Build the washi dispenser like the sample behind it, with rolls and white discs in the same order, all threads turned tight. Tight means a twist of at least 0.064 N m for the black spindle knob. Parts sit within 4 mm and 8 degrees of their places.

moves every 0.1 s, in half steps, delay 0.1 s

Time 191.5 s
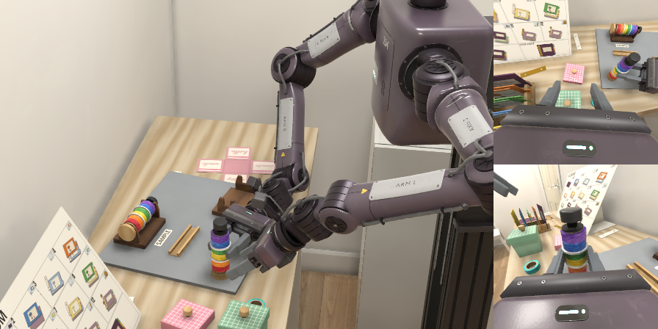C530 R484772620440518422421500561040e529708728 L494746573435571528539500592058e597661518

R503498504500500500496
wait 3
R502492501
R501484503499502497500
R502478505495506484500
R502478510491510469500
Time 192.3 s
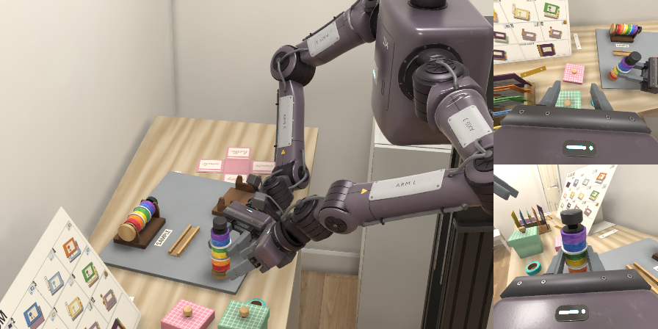C530 R484770621439519423422503562040e529707729 L494746573435571528539500592058e597661518

R503486517487516455500
R503490526484522447500
R504492536483526444500e507480539
R505492543482528446500
R506492550484530447500
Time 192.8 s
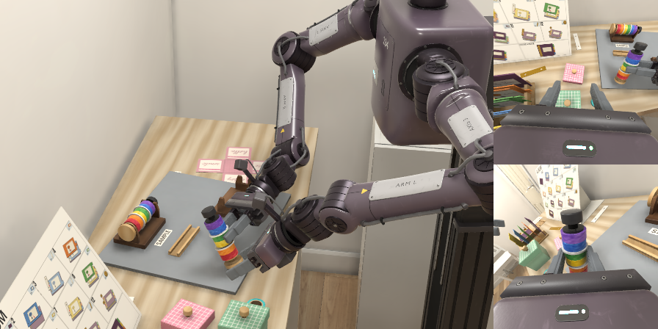C530 R484767627438538431446543572040e530702739 L494745573435571528539500592058e597661518

R508494555484532447500
R509492563482534451500
R509492567484536452500
R509492570486540453500
R509492572485542454500
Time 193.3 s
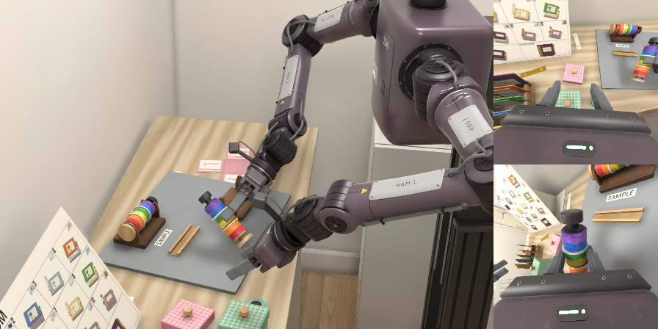C530 R486765643441558444498569573040e537696753 L494745573435571528539500592058e597661518

R510492573486544457500e525472539
R511492575488546458500e521470533
R509492574487548460500e522472531
R509494574488550462500
R510494573489552465500
